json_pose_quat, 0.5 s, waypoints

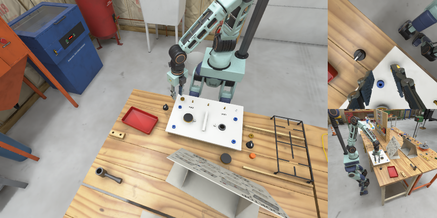R 352 -196 984, 0 0 -100, -83 55 0, 40. Base. Camera 934 -41 1717, -52 -22 -82, -31 95 -6
{"arm": {"position": [0.352, -0.196, 0.984], "rotation": [0.001, 0.472, -0.881, 0.000], "gripper": 0.040}, "base": [0.000, 0.000, 0.000]}

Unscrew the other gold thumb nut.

{"arm": {"position": [0.336, -0.164, 0.985], "rotation": [0.000, 0.197, -0.980, -0.005]}}
